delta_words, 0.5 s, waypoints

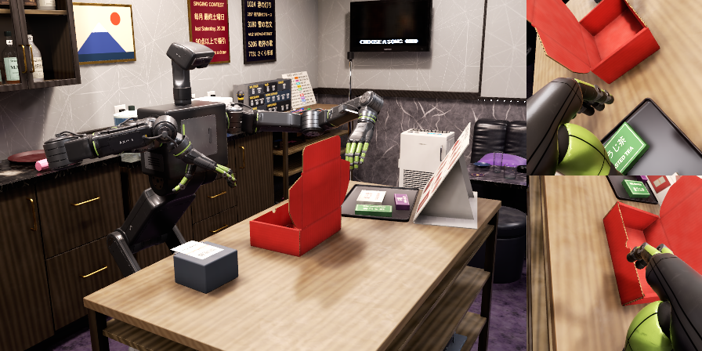R -186 438 1544, -1 100 0, 94 1 35, 96, tips 15 -36 106, 21 129 107, 4 130 108, -12 131 104, -31 125 83. L 305 430 1831, 1 100 0, 52 0 85, 96, tips 15 12 123, 21 -106 124, 4 -106 125, -12 -107 122, -28 -104 102. Base. Camera 592, -1 25 97, 100 3 0

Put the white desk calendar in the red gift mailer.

R right 0t499500499i500500500m500500500r500500500l500500500 L right 25 down 28 away 25 ccw 33t500500500i500501500m500500500r500500500l500500500 B500500500
